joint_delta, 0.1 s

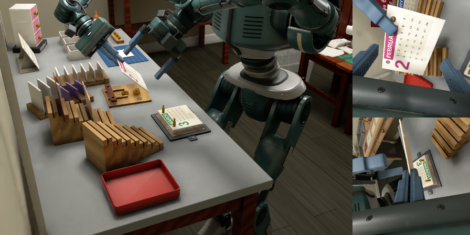R joints 107 56 -112 91 -26 72 -25, 451 -168 1024, -21 78 -58, 61 -36 -71, 1. L joints 118 7 -105 117 -117 62 3, 412 -106 1023, 60 -35 -71, -62 36 -70, 110. Torso joints 356. Base. Camera 1125 682 1464, -63 -59 -51, -68 73 0

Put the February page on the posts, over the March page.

R500500500499500500499499 L493495495487495495496500 B500500500
